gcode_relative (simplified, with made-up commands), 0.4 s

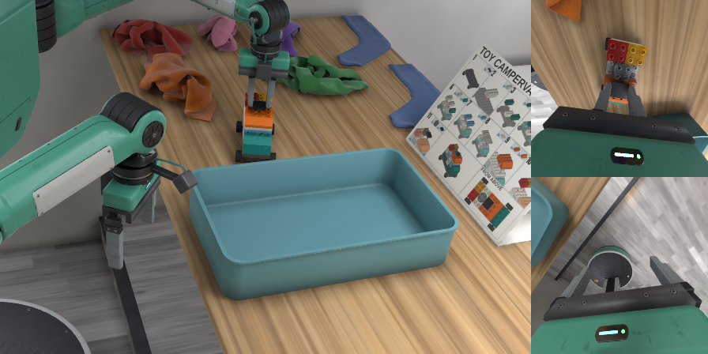R 505 -204 226, 0 0 -100, 0 -100 0, 110. L 526 467 126, 1 -2 -100, 95 30 0, 31. Base. Camera 891 -1080 1025, -17 80 -57, 96 27 10

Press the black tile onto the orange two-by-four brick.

T2 G91 G1 X3.3 Y-1.1 Z-4.8 A0.0 B0.0 C0.0 S20.7
